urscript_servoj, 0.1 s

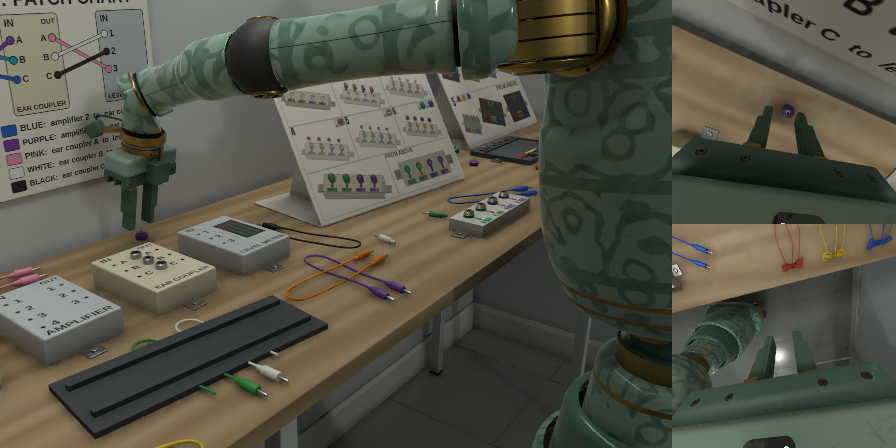R joints 129 101 -108 134 139 -126 64, 308 -414 193, 1 1 -100, 26 -97 -1, 25. L joints 90 41 -100 38 115 -75 44, 642 495 39, 18 10 -98, 42 -91 -1, 32. Torso joints 286. Base. Camera -366 832 405, 76 -55 -35, -59 -81 0
servoj([2.2523, 1.7555, -1.8860, 2.3389, 2.4180, -2.1922, 1.1167]) # right
rq_move(198) # right
servoj([1.5718, 0.7205, -1.7527, 0.6595, 1.9986, -1.3060, 0.7631]) # left
rq_move(182) # left
set_torso([0.286])
set_base([0.000, 0.000, 0.0000])

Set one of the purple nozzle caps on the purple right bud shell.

servoj([1.5684, 0.7117, -1.7511, 0.6478, 1.9993, -1.3047, 0.7594]) # left
